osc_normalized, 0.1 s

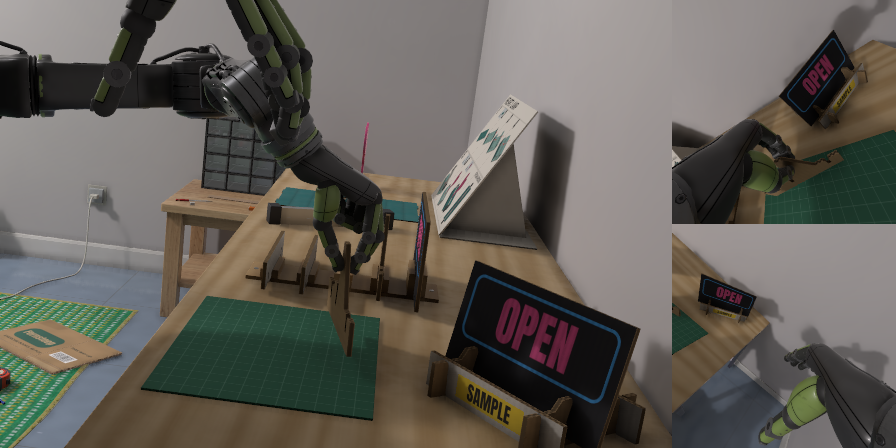R 404 -431 325, 0 0 -100, 100 0 0, 96, tips 15 -12 123, 21 106 124, 4 106 125, -13 107 122, -28 104 102. L 556 -11 118, 9 2 -100, -99 -12 -9, 1, tips 15 -37 124, 24 -53 126, 7 -54 125, -10 -42 56, -22 -42 51. Base. Camera 454 -1019 392, 8 97 -22, 99 -6 11

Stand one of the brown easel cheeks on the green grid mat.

[0.000, 0.000, 0.000, 0.000, 0.000, 0.000, -1.00, 0.000, 0.000, 0.000, 0.000, 0.000, 0.000, 0.000, 0.000, 0.000, 0.000, 0.000, 0.000, 0.000, 0.000, 0.000, 0.001, -0.001, -0.007, 0.001, 0.001, 0.009, 1.00, 0.000, 0.000, 0.000, 0.000, 0.000, 0.000, 0.000, 0.000, 0.000, 0.000, 0.000, 0.000, 0.000, 0.000, 0.000, 0.000, 0.000, 0.000]
